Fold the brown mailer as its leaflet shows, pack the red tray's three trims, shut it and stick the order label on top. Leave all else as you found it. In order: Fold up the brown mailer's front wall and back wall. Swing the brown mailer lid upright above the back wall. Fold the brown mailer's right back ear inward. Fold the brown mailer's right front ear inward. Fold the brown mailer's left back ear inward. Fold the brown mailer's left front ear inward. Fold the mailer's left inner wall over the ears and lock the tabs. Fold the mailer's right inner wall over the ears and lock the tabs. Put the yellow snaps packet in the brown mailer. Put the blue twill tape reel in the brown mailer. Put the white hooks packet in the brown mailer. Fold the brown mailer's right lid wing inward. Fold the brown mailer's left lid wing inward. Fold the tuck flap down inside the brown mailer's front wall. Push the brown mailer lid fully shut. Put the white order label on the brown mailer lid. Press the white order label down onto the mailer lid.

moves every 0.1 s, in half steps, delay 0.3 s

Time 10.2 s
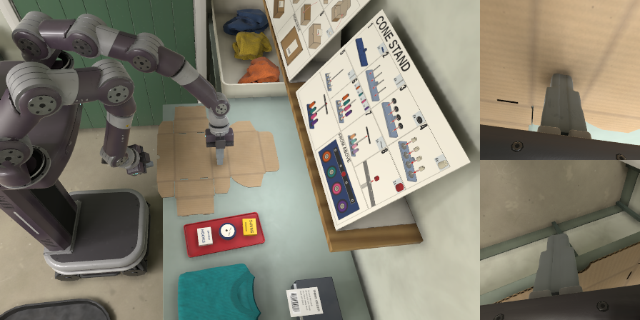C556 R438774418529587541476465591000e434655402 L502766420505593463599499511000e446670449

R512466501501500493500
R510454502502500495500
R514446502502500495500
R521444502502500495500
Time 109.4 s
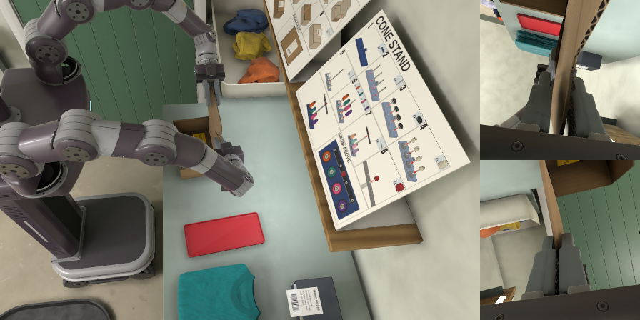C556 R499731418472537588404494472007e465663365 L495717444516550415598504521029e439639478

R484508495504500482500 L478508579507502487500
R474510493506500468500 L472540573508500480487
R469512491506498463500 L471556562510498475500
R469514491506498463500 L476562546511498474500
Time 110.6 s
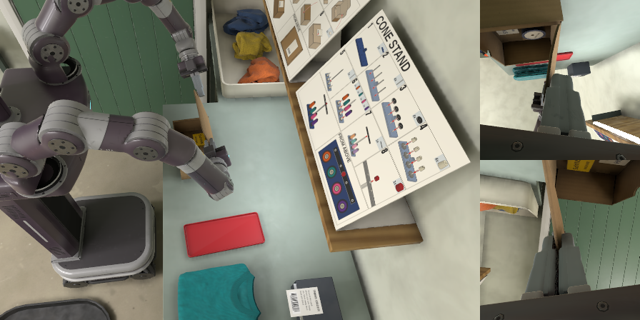C556 R492732417484538591408529472007e461654363 L484731468534553422593470520000e431643492

R482514500505504475500 L483516457501502493500
R471518497507502461500 L476520479501500488500
R467522497508500453500 L477524490501500484500
R467522497509500452500 L478528491503500483500
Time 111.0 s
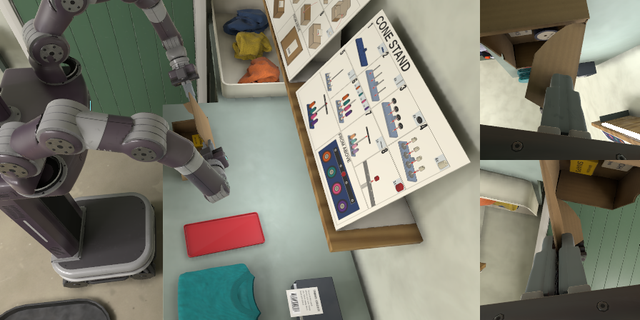C556 R491733416487537592411537472007e461654362 L477735459536553423592467520000e430642488

R469526496509498452500 L480530492503500485500
R473526496507498456500 L482526496504500487500
R481518498504500473500 L487502518
L490470541502498504500
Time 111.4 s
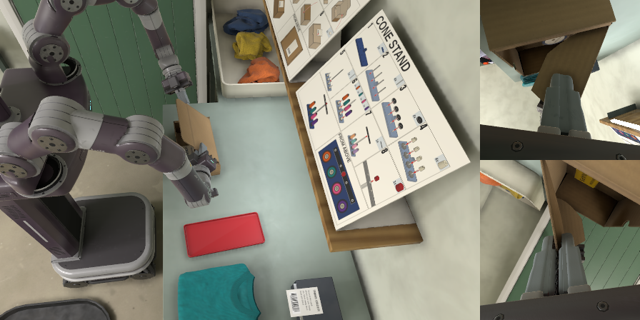C556 R485737415500532595428565478007e458655360 L472740456541550424588456519000e429646489

L487436536501496515500
L485412514502494521500
L487408484505492527500
L489418456504490529500
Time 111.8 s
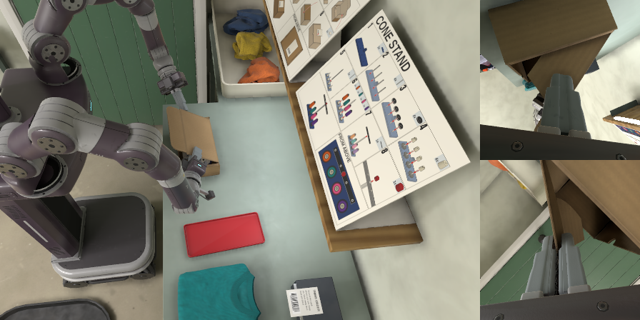C556 R482740414507527596443580481007e456659359 L469742459544550425585451518000e426646492

L493442429504490529500
L498462409505492527500
L503482400504494525500
L505496396502492526500
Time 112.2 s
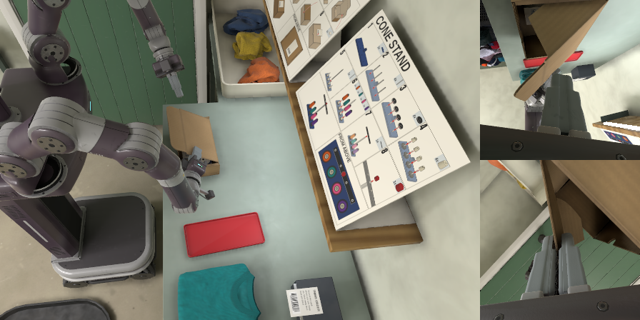C556 R481740415506527596443580481007e456659359 L466722458539560430592469524000e419625484

L509504399502492526500
L509508399504492525500
L509508399504490525500
L510508405503492523500
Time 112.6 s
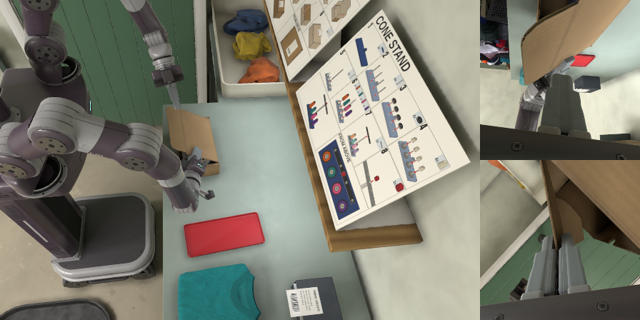C556 R481740414506527596443580481007e456659359 L467718437530569434595487529000e420616467

L506504441500494513500
L501498479500498504500
L499496498
hold
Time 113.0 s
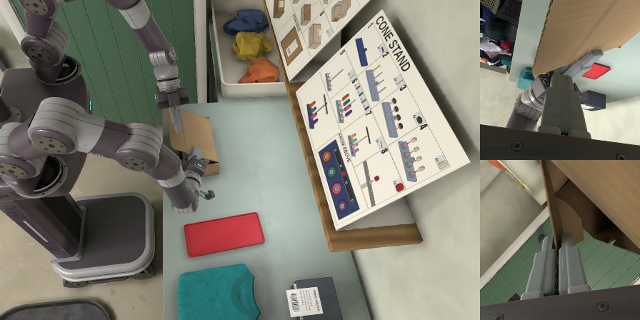C556 R481740414506527596443580481007e456659359 L469720417521576438594502535000e424616453

hold
hold
L483520497501500493500
L468540494503498483500
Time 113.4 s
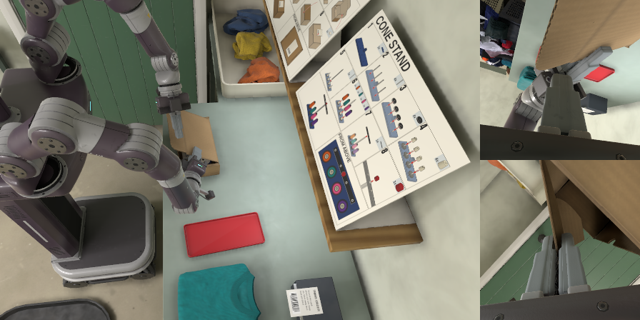C556 R481740414506527596443580481007e456659359 L470721412519577439593506536000e425616451

L468546494505498470500
L474546498508500462500
L480546501509500460500
L490546503509500460500
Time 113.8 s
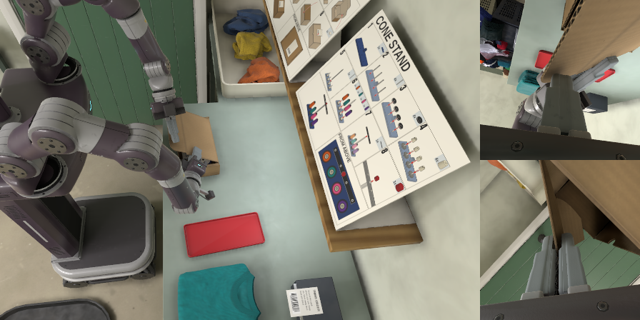C556 R481740414506527596443580481007e456659359 L466726411526575440593497537000e424619450

L502544504510500459500
L511542503511500461500
R497498499499498498500 L514540506509500469500
R496502500499498494500 L514536506506500477500
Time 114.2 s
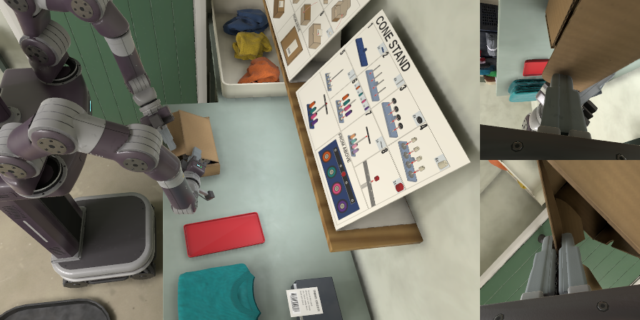C556 R481741414507527596444581481007e456660359 L464736411549567444587466536000e418629447

R493506499501498488500 L512528505
R487510497503500483500 L504522503501500497500e521522496
R486514498504500478500 L498516501
R486516498505498475500 L496510500
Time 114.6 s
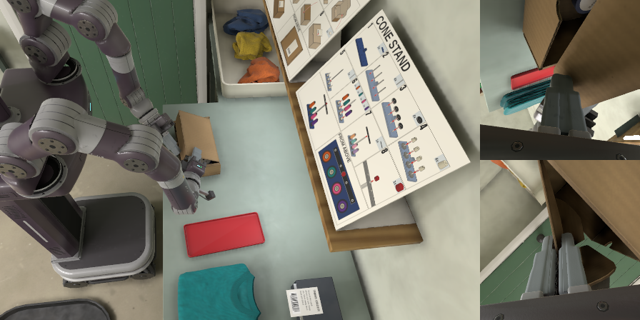C556 R481741414507526596448583482007e456660359 L468743412563557448577445533000e418641445

R487518497503498476500 L495504498
R487518497502498479500 L492498497
R490512498501498488500 L482488496
R493506499 L470478495499500503500
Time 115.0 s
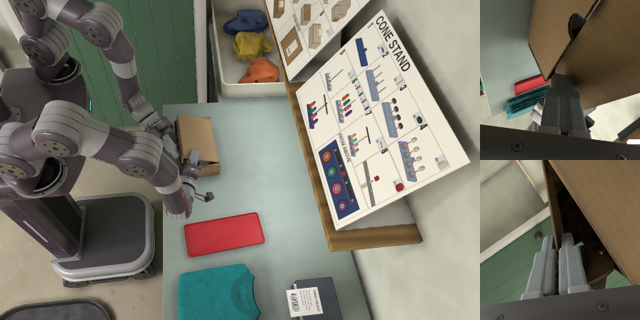C556 R480744414512520597463592486007e456665358 L467747412563557448577445533000e421645445

L476466501493498517500
L488458511487496531500
L497458517483496538500
L504464521484496540500
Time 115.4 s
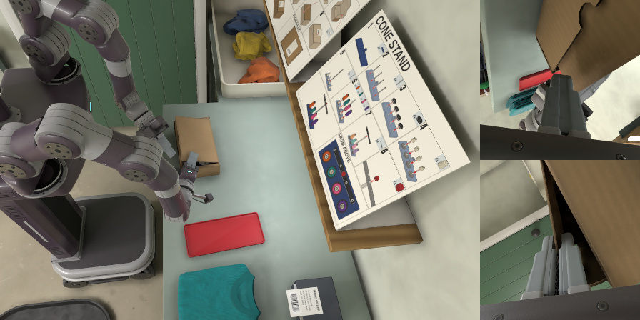C556 R479746414513518598470594487007e455669358 L462744411562558447578447533000e419643444

L518478522485496541500
L536492526485496541500
L547502530484496540500
L545506531485496537500
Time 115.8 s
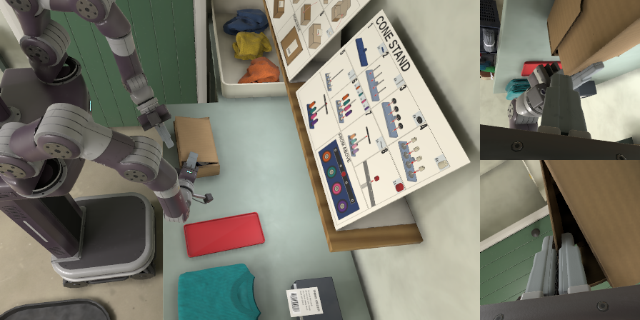C556 R479746413513518598470594487007e455669357 L462736415546567442588475541000e419631450

L526504520491498522500e540508520
R498500501499500498500 L506500508497500508500e517502507
Le504498498
hold
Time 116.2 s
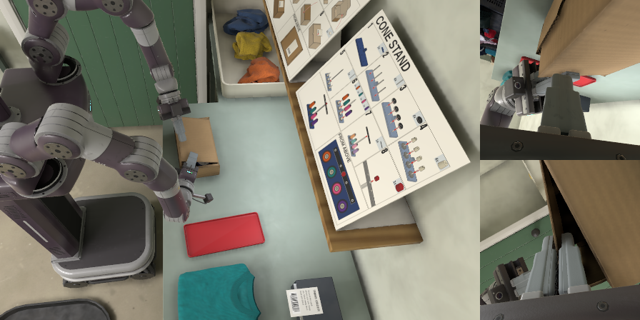C556 R479746413513518598470594487007e455669357 L472737421528571435589506545000e431630458

L499500498
L503512496
R498500501498500501510 L504524494500498500500
R498500501498500501509 L501518497
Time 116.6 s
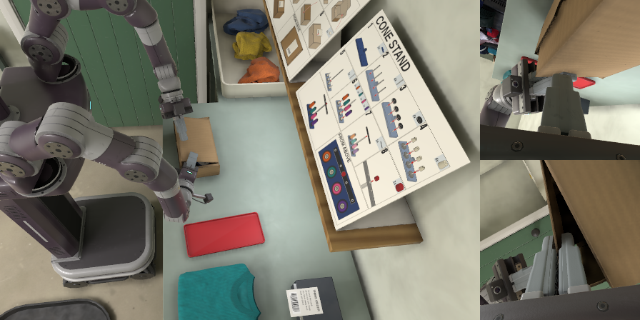C556 R479746414513518598471595487007e455669357 L472737422527571435589507544000e433631459

hold
hold
R496496497500500500506
R496494484
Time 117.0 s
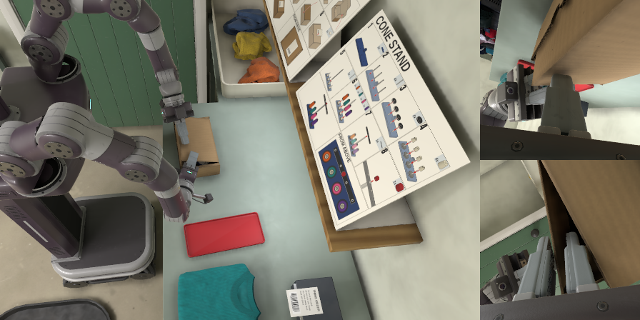C556 R479747414513518597470594486016e455669358 L473740421527571435589507545000e435634458

R493494465500500500504
R491490451
R490486440 L499500498
R488484428
